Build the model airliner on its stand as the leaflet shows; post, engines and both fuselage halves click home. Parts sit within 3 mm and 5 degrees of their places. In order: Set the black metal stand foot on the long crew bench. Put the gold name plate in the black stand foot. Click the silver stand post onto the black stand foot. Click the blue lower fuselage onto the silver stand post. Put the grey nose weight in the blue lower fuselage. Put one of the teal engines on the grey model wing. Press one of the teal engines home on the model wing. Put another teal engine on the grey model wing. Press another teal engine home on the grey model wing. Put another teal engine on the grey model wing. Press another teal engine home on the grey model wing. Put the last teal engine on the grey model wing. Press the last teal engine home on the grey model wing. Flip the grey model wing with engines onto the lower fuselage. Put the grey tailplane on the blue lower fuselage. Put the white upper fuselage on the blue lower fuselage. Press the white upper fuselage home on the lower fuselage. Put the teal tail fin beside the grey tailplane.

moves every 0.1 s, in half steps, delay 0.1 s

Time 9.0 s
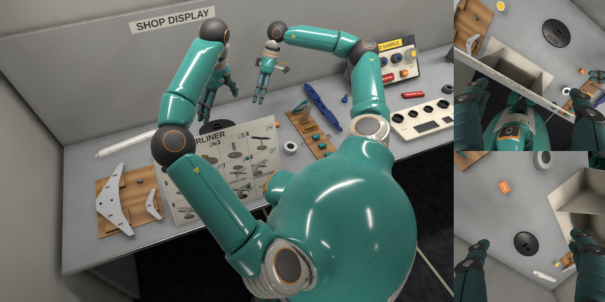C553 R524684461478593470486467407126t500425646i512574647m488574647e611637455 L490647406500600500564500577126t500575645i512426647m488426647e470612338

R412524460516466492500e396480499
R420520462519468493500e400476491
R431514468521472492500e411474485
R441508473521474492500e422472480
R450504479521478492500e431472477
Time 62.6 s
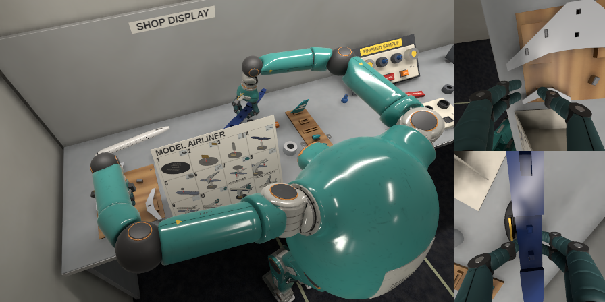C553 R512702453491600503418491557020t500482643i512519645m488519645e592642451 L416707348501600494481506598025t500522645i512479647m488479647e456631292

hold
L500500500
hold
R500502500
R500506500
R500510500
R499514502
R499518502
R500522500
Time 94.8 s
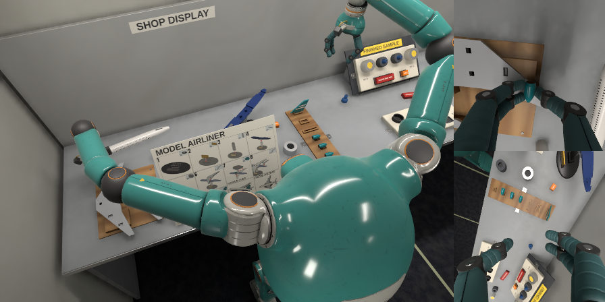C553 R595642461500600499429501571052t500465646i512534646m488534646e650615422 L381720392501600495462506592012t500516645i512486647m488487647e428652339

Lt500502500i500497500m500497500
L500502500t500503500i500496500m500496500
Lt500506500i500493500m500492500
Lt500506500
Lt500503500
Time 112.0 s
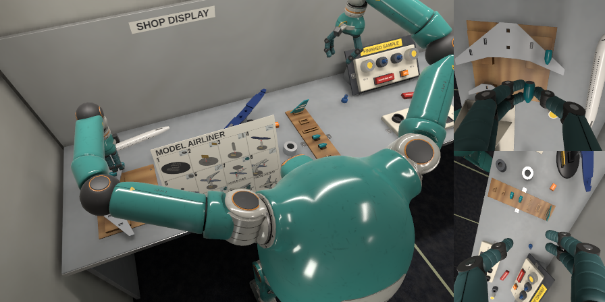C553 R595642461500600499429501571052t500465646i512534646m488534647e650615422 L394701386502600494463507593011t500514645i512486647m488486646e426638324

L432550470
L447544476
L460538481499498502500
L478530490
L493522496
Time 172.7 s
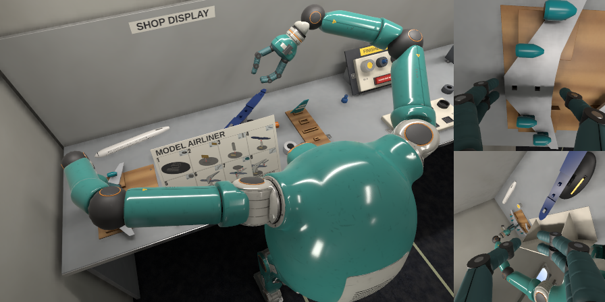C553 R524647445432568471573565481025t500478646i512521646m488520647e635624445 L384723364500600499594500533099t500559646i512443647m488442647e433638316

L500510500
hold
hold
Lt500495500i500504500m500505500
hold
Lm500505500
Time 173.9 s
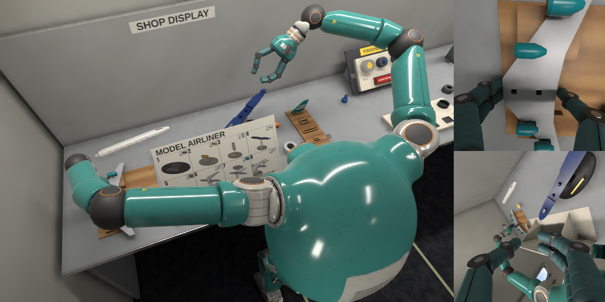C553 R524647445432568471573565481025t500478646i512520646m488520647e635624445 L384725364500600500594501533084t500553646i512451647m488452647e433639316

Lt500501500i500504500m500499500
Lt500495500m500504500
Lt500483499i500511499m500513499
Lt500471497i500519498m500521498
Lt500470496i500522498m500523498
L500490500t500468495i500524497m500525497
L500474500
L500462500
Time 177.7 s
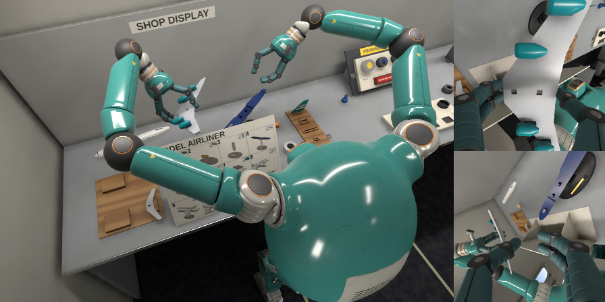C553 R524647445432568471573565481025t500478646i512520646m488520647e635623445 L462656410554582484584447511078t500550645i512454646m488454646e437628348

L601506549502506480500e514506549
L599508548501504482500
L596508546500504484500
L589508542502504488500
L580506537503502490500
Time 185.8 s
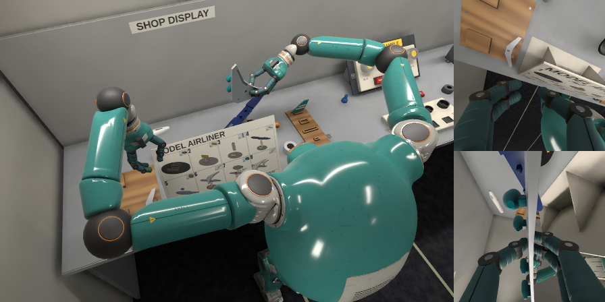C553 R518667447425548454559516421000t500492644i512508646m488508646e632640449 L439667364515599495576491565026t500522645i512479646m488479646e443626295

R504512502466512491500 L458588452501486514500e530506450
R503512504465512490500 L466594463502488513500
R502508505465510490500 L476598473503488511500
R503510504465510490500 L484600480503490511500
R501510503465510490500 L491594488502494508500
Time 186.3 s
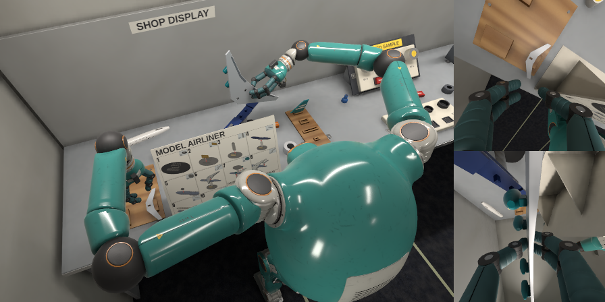C553 R519670448424539448549483415000t500492644i512508646m488508646e633645450 L428691352504600499567498574027t500523645i512479646m488479646e450627283

R501510503465508490500t500532478i500472483e497510501 L495582493e494504506
R501510503465506490500 L497566496e490506510
R503506504465506490500 L498550499e492504511
R504508502466506488500 L500534500
R504512502464506487500 L503522499
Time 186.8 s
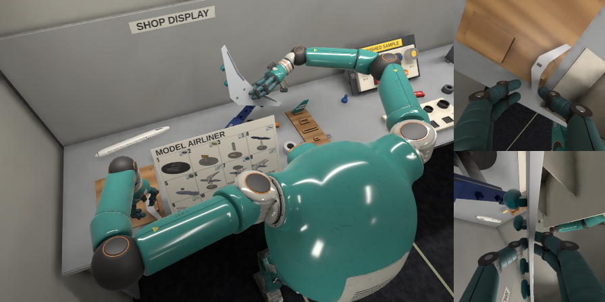C553 R519672449423528443540451422000t500492644i512508646m488508646e632648450 L427712350500600500565500576027t500523645i512479646m488479646e449627284

R503506504466506488500 L500508500
R503512504466504488500
R503514504464502487500
R503516504464502487500
R502516505465502485500 L500500500500498500500
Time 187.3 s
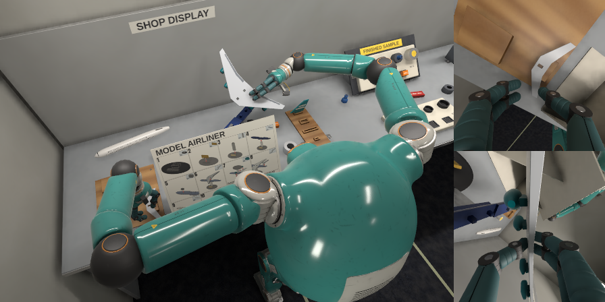C553 R520675449423517438529424442000t500492644i512508646m488508646e630653450 L427715350500600500565500576027t500523645i512479646m488479646e448627285

R503520504465502485500
R504522505467500486500
R504528505467498486500
R503532504465498485500
R503536504465498485500
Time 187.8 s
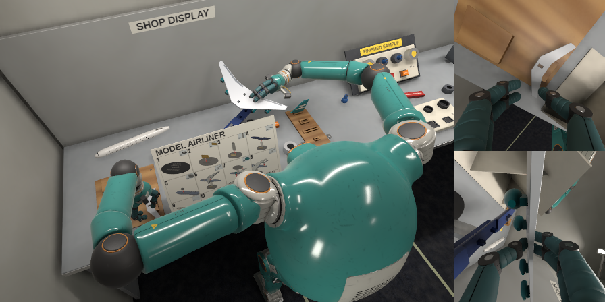C553 R521680451424507435517406470000t500492644i512508646m488508646e627659450 L427715350500600500565500576027t500523645i512479646m488479646e448627285

R501538503468498487500
R501538503474498488500
R502534501478498490500
R500530500482498492500
R500524500489498494500
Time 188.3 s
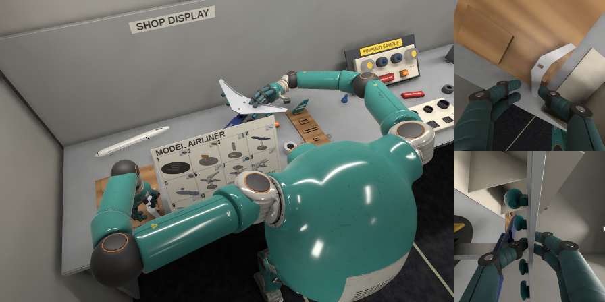C553 R522690452426498433506400497000t500492644i512508646m488508646e622667449 L427715350500600500565500576027t500523645i512479646m488479646e448627285

R498520499
R500510500
R500506500
R500500500
hold
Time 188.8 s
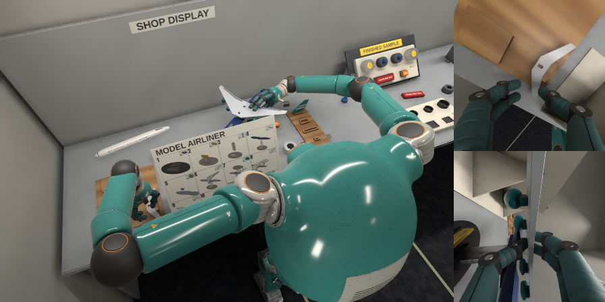C553 R522694452426496432503400502000t500492644i512508646m488508646e620670448 L427715350500600500565500576027t500523645i512479646m488479646e448627285

hold
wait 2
R502502501499502502500
R504506500500502504500t500532479i500471482
R505510498499504506500
R504510500499504506500
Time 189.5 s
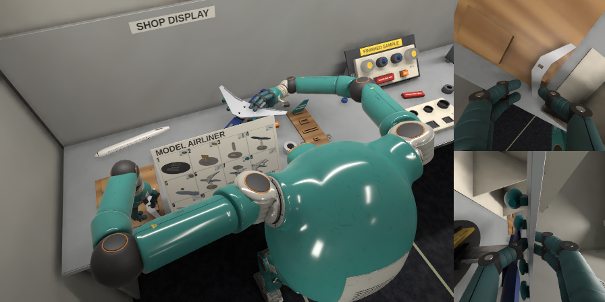C553 R522695452426495433504400502000t500492645i512508646m488508646e621671448 L427715350500600500565500576027t500523645i512479646m488479646e448627285

R504510500500502504500
R503510499
R501510498499500502500
R500510500
R500512500
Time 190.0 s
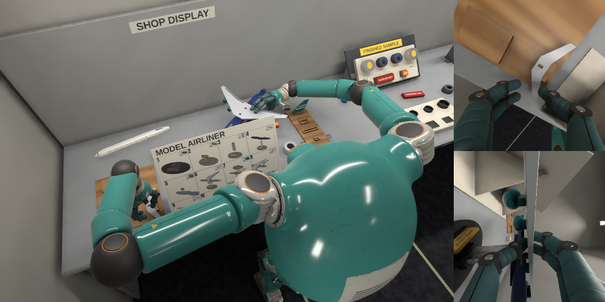C553 R523697452425492434508400503000t500492645i512508646m488508646e621674447 L427715350500600500565500576027t500523645i512479646m488479646e448627285

R500512500
R500498500
R498496499
hold
hold
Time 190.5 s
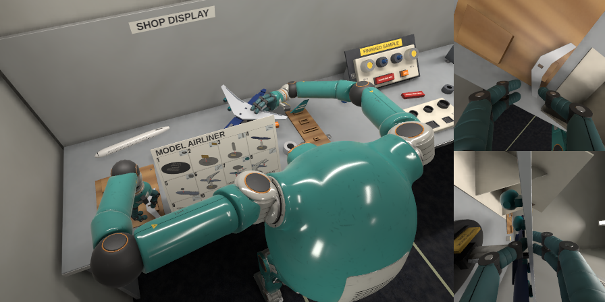C553 R523698452425492434508400503000t500492645i512508645m488508646e621675447 L427715350500600500565500576027t500523645i512479646m488479646e448627285

hold
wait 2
R498504499
R498508499
R498512499
R498514499
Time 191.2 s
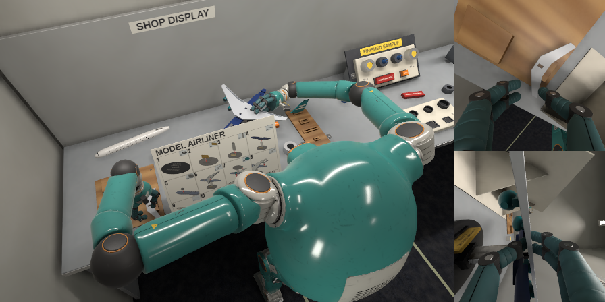C553 R523698452425492434508400503000t500492645i512508645m488509646e621675447 L427715350500600500565500576027t500523645i512479646m488479646e448627285

R498516499t500531479i500473483m500469482
R498516499
R498496499
hold
R498494499500500500500
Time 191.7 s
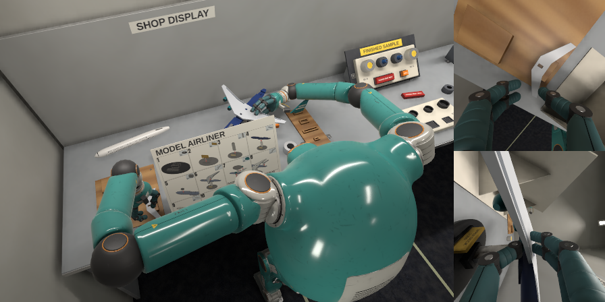C553 R523700452425491434509400503000t500491645i512507645m488508646e621676447 L427715350500600500565500576027t500523645i512479646m488479646e448627285

Rt500533478i500473484m500472483
hold
hold
R496494498501500498500
R496490498
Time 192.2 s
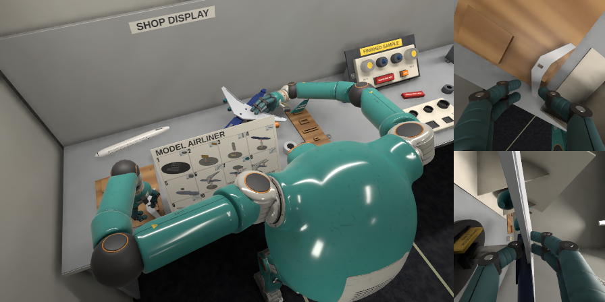C553 R523699452425491434508400503000t500491645i512507645m488507646e621676447 L427715350500600500565500576027t500523645i512479646m488479646e449627285

R496488498
R498490499
R498492499
hold
hold
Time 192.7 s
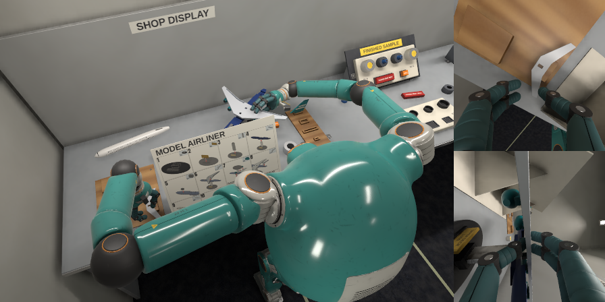C553 R523697452425492434508400503000t500491645i512508645m488507646e622674448 L427715350500600500565500576027t500523645i512479646m488479646e449627285

hold
hold
R502496501504500497500
R502494501506498494500
R502494501506498494500
R502496501506498494500
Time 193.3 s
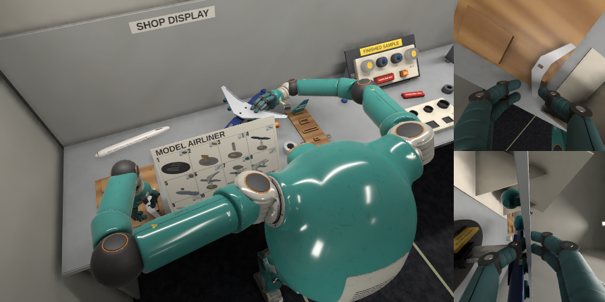C553 R523696452425495434505400501000t500491645i512508645m488507645e622672448 L427715350500600500565500576027t500523645i512479646m488479646e448627285

R501496503505500496500
R500498500502500496500
hold
R500498500
hold
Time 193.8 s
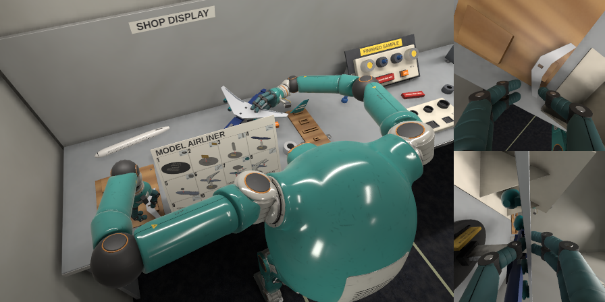C553 R523696452425500433501400498000t500491645i512508645m488507645e623670449 L427715350500600500565500576027t500523645i512479646m488479646e448627285

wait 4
R500502500
R500506500503500499500
R500508500
R500508500m500473485
R500510500
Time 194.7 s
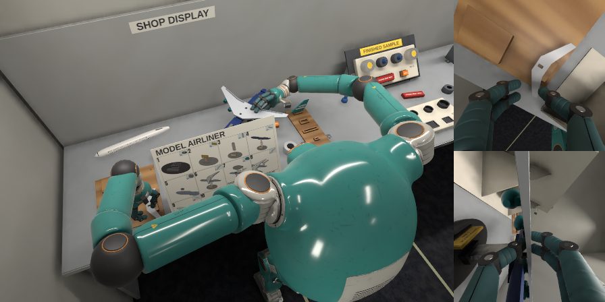C553 R523697452425501433501400497000t500491645i512508645m488507645e623670449 L427715350500600500565500576027t500523645i512479646m488479646e448627285

R500510500
R500510500
R500510500
R500510500
R500508500
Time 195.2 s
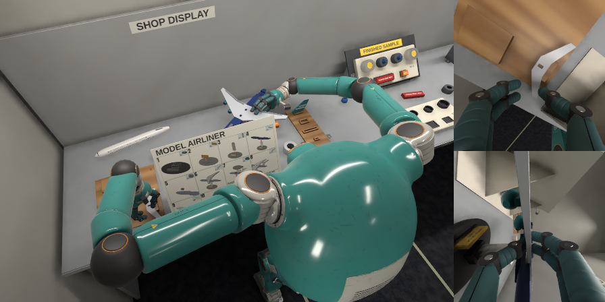C553 R523700452425501433501400497000t500491645i512508645m488507646e622672448 L427715350500600500565500576027t500523645i512479646m488479646e448627285

R500506500
hold
R500500500m500472484
hold
hold
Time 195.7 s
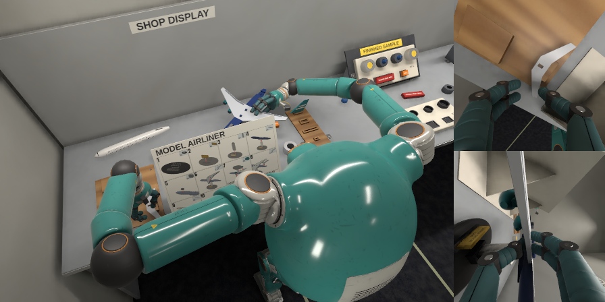C553 R523700452425501433501400497000t500491645i512508645m488508646e621672448 L427715350500600500565500576027t500523645i512479646m488479646e448627285

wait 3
Rt500529482i500476487m500476486
Rt500513494i500490496m500489496
Rt500499500i500501500m500501500
Rt500498500i500502500m500502500
Rt500497500i500502500m500503500
Rt500497500i500503500m500503500
Rt500491500i500510500m500510500
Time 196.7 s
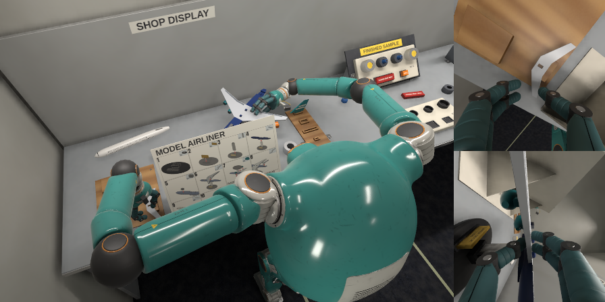C553 R523700452425501433501400497005t500489645i512511646m488511647e622672448 L427715350500600500565500576027t500523645i512479646m488479646e448627285

Ri500511500
Ri500508500m500507500
Rt500497500i500503500
hold
R506500506 L509508500
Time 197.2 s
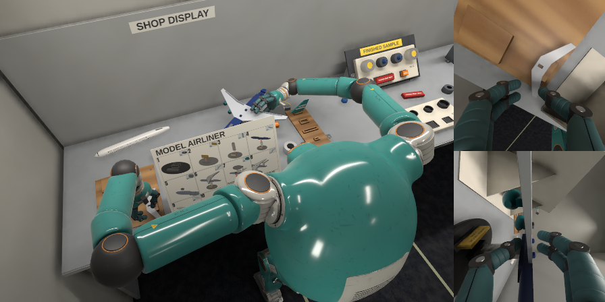C553 R523700452425501433501400497023t500480645i512521646m488520647e622672448 L427715350500600500565500576027t500523645i512479646m488479646e448627285

R516500513 L521520500
R526500523 L525528500
R534500530 L522530501
R538500535 L515530501
R536500534t500502500i500499500m500497500 L507528499
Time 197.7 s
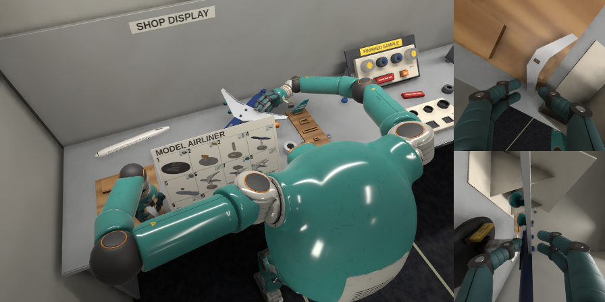C553 R528700456425501433501400497024t500479645i512521646m488520647e623672448 L431720350500600500565500576027t500523645i512479646m488479646e448627286

R530498524505500498500t500503499m500498499 L503522499
R525498513514498496500t500513495i500491497m500490496 L500516500
R525496509522498494500t500502500i500496500m500498500 L500510500
R531498510529498493500t500509497i500493498m500492498 Lt500498500i500502500m500502500
R537496511534496491500t500495503i500503502m500503502 L500500500t500495500i500505500m500504500
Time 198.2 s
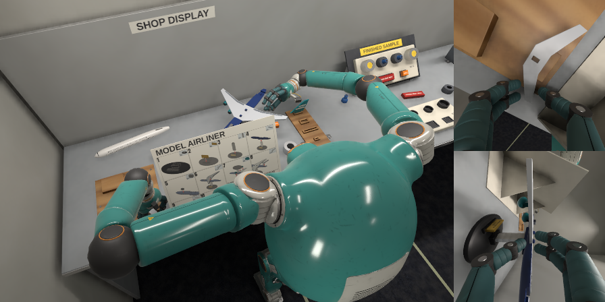C553 R537700462426509433498401488010t500487643i512515645m488514645e627669449 L432725350500600500565500576027t500523645i512479646m488479646e446627289

R538494510535496490500t500496502i500501501
R538496510536494488500i500502502 Lt500495500i500505500m500504500
R539496512536494488500 Lt500495500i500505500m500504500
R539494512536492488500 Li500505500m500504500
R540496510536490488500 Lt500501500i500501500m500504500
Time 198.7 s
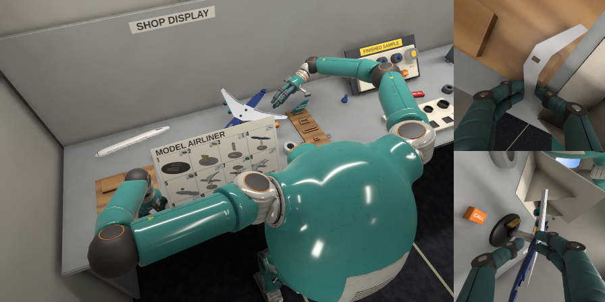C553 R547699465431537438491411456016t500483645i512517647m488516646e636656449 L432725350500600500565500576016t500517645i512484647m488483646e446627289

R538496510536488488500 Lt500501500m500505500
R537496511535488487500 Lt500495498i500504498m500502499
R539496512535488487500 Lt500479491i500515494m500512495
R537496511533486486500e516452491 Lt500467481i500525488m500521489
R538496510533486486500 Lt500464477i500530485m500527486
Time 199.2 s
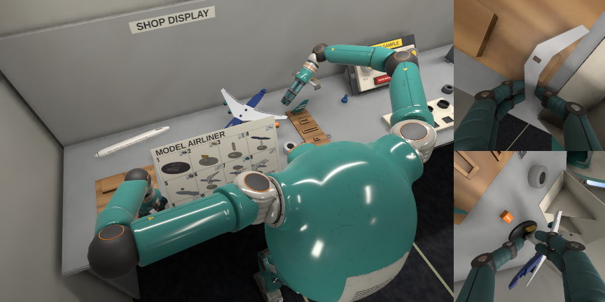C553 R558699468442564449487431428017t500483645i512516647m488517646e643644448 L432725350500600500565500576012t500515645i512486646m488487646e446627289

R538496510533484486500 Lt500466478i500530484
R538494510531484485500 L496484500t500467479m500527486
R538496510530484482500 L490466497
R537496511530482482500 L479454493
R537498511528482481500 L468450487
